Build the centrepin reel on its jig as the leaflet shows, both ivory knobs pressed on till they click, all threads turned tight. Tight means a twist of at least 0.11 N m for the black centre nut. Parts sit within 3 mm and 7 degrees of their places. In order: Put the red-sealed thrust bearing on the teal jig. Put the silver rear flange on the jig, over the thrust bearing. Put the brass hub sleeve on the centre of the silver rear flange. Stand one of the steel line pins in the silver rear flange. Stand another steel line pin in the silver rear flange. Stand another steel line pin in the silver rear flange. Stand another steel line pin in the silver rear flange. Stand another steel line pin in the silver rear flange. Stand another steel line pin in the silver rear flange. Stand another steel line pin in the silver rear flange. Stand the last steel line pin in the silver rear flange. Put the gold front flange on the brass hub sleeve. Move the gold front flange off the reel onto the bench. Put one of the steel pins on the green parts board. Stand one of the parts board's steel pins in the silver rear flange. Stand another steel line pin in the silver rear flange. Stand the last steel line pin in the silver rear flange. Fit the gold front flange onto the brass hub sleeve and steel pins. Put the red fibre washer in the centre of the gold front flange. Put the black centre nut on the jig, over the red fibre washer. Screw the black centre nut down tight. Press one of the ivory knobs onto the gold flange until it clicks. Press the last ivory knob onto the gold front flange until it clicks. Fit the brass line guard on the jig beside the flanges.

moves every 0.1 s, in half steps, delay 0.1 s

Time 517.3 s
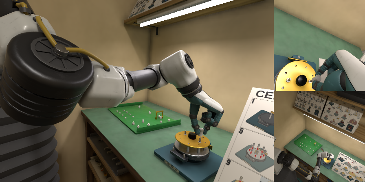C510 R551550364500600500599500514002t515535624i516558625m506545563r490542556l478541551e468505304

hold
hold
R500498500t503511497m500500499r499501500
R500500500
R500500500501500498500
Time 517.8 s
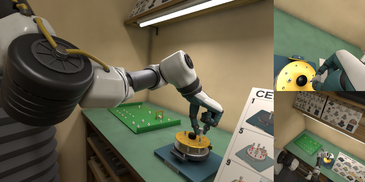C510 R551550364500600500599500514002t516535624i516558625m506545563r490542556l478541551e468505304

R499502502
R498504499
R497506501
R499508502
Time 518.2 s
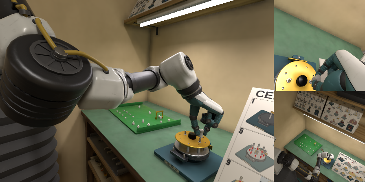C510 R551551364500600500599500515002t516535624i516558625m506545563r489543556l478541551e467506304

R499508502
R499508502
R499508502
R499508502
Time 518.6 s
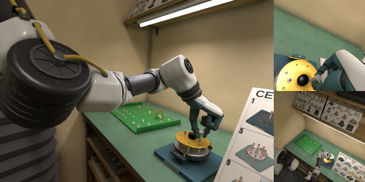C510 R551553364500600500599500514002t516535624i516558625m506545563r489543556l478541551e466507305

R499508502
R497506501
hold
R497502501
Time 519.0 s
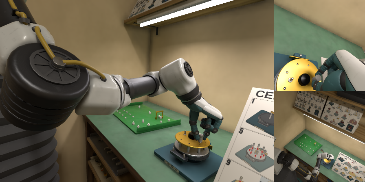C510 R551555364500600500599499515002t516535624i516558625m506545563r489543556l478541551e466508306

hold
hold
R499498502t500511496
hold
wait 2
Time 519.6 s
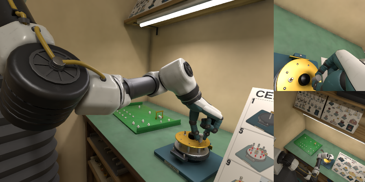C510 R552555364500600500599500515002t515535624i516557625m506545563r489543556l478541551e466508306

hold
hold
R497502501t502514495i502487495m500500501
R497504501t504524490i504477490r500500501l501500501
R497508501t505531485i506470484
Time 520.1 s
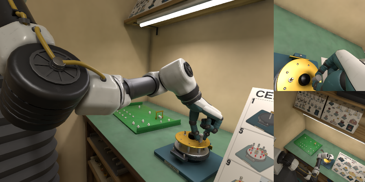C510 R551555364500600500599499515001t515536624i516557625m506545563r489543556l478541551e466508306

R497510501
R499512502r500500499l500500499
R499514502m500500499
R499516502
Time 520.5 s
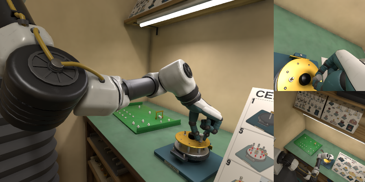C510 R551555364501600500599499515000t515536623i516557625m506545563r490543556l478541551e465509307

R499518502499500502500
R499518502
hold
hold
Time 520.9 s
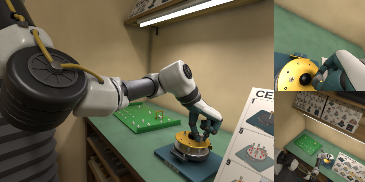C510 R552556364501600500599499515000t515536623i516557625m506545563r490542556l478541551e465510307

hold
R498508499
R497502501
R497498501
R497494501
R497492501
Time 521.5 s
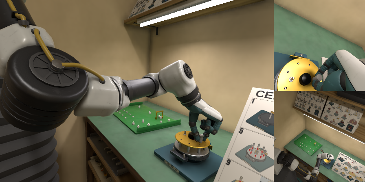C510 R551555364500600500599500515000t516536623i516557625m506545563r490542556l478541551e465509306

R499490502
hold
hold
hold
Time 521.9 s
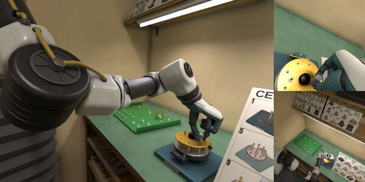C510 R551555364500600500599500515000t516536624i516557625m506545563r490542556l478541551e466508306

Rt502517494i503484494
Rt500501500i500499500
Rt500498500i500502500
Rt500496500i499504500
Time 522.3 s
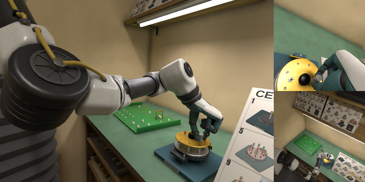C510 R552555364500600500599500515004t516533624i516558625m506545563r490542556l478541551e466508306

R497496501t500493500i499507500m500500502r500499502l500499501
Rt500493500i499507500m500497504r500497503l501497503
Rt499496500m500500505r500499506l501498505
Rm500498506r500499504
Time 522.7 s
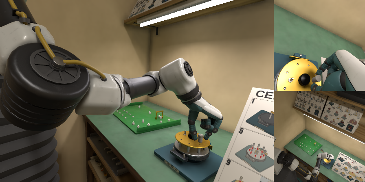C510 R551554364500600500599500515013t515526624i515566625m506543566r490540560l479539554e466508306

Rm500500507
Rr500500502l500500502
Rt500501500m500501504r500500502
Rr500500502
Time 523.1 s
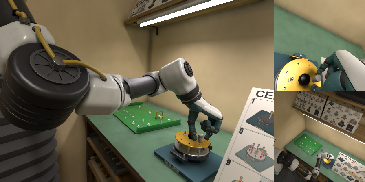C510 R551555364500600500599500515013t515527624i515567625m506543574r490540563l478539557e466508306

Rr500500502l501500502
R499496502r500500502
R499488502r500500502
R498476503t500499500l500500501
R494458515503500499500t501507499i501492499m500500499r500500499l500501500
R491450532508500502500t500502500i500498500m500501500r500500501
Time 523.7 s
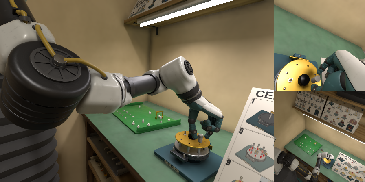C510 R551552364500600500599500515013t515527624i515567625m506543574r490540566l479539559e467506305

R487472559515500502500t501510498i501490498m500500499r500500499l500500499
R483506582521500503500t499498501i499502501m500500501r500500501l500500501
R481534595523500504500
R481540595523500504500i499505501
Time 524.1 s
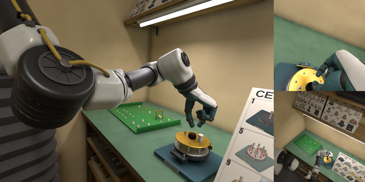C510 R549549376499599511599500514006t515532624i515561625m507543574r490540566l478539559e465514315

R483538587521500503500t500498500
R485534572520500502500
R489526549513500501500
R492518526509500500500
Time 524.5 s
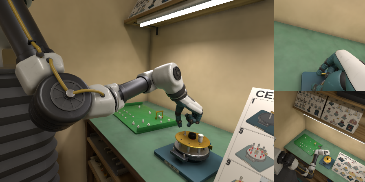C510 R546557393496597525599500515010t515529624i515564626m507544575r490540566l478539560e460521327

R495508509
R496502503
hold
hold
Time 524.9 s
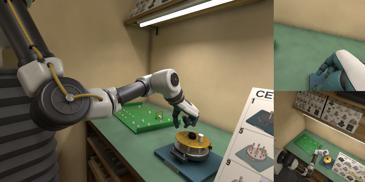C510 R545559395496596527599500515010t515529624i515564626m507544575r490540566l478539560e459522328

hold
hold
hold
R498496499
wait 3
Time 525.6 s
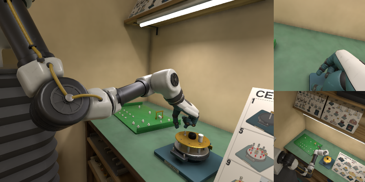C510 R545559394496596527599500515010t515529624i515564626m507544575r490540566l478539560e459521328

B503501504
B511504513
B520508523
B524510526
B518507519
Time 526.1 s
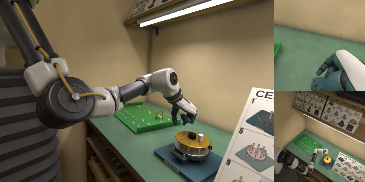C510 R546559406495596527598500519010t515529624i515564626m507544575r490540566l478539560e463522340

hold
R496494488
hold
hold
